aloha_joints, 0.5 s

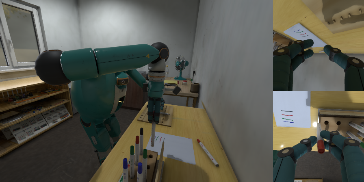R joints 69 83 -44 108 95 -98 127, 433 -348 197, 0 -2 -100, 9 -100 2, 4, tips 0 -11 145, 12 11 146, -12 10 147. L joints 45 29 -40 127 37 -80 -56, 412 -38 105, 40 -57 -71, 68 71 -19, 20, tips 0 19 146, 12 -18 147, -12 -18 146. Torso joints 467. Base. Camera 501 -767 428, -30 91 -28, 95 32 1
[0.790, 0.498, -0.702, 2.210, 0.646, -1.388, -0.985, 0.16, 0.000, 0.019, 0.146, 0.012, -0.018, 0.147, -0.012, -0.018, 0.146, 1.209, 1.452, -0.775, 1.893, 1.650, -1.709, 2.222, 0.03, 0.000, -0.011, 0.145, 0.012, 0.011, 0.146, -0.012, 0.010, 0.147, 0.467, 0.000, 0.000, 0.000]

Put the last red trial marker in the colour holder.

[0.895, 0.450, -0.657, 2.189, 0.738, -1.779, -0.714, 0.16, 0.000, 0.019, 0.146, 0.012, -0.018, 0.147, -0.012, -0.018, 0.147, 1.103, 1.586, -0.753, 1.786, 1.665, -1.637, 1.990, 0.00, 0.000, -0.006, 0.143, 0.012, 0.008, 0.145, -0.012, 0.006, 0.145, 0.467, 0.000, 0.000, 0.000]
